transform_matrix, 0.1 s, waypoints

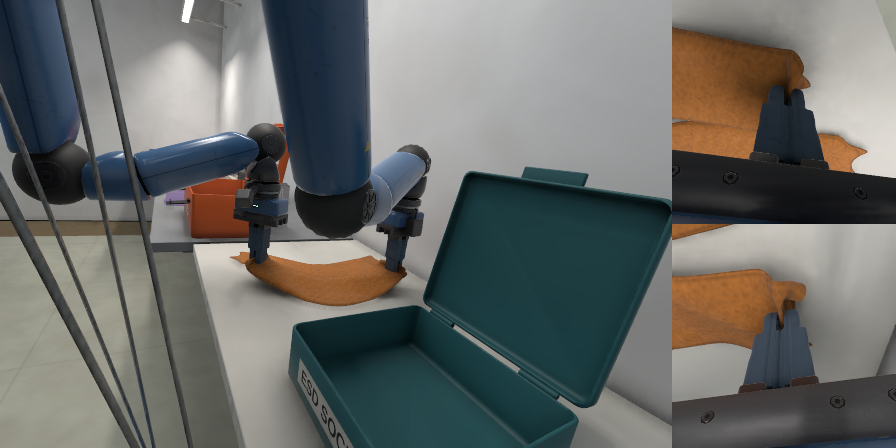R 534 -222 54, 0 0 -100, 91 -41 0, 4. L 357 10 55, 0 0 -100, -16 99 0, 3. Base. Camera -133 -395 286, 87 43 -23, 46 -88 13
right matrix: 0.405 0.914 -0.001 0.534 0.914 -0.405 -0.004 -0.222 -0.004 0.001 -1.000 0.054; gripper: 0.004
left matrix: -0.987 -0.160 0.002 0.357 -0.160 0.987 -0.003 0.010 -0.001 -0.003 -1.000 0.055; gripper: 0.003
base: 0.000 0.000 0.000

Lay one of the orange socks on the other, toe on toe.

right matrix: 0.452 0.892 0.002 0.565 0.892 -0.452 -0.001 -0.188 0.000 0.002 -1.000 0.055; gripper: 0.006
left matrix: -0.993 -0.117 -0.003 0.383 -0.117 0.993 0.001 0.043 0.003 0.001 -1.000 0.057; gripper: 0.000
base: 0.000 0.001 0.000
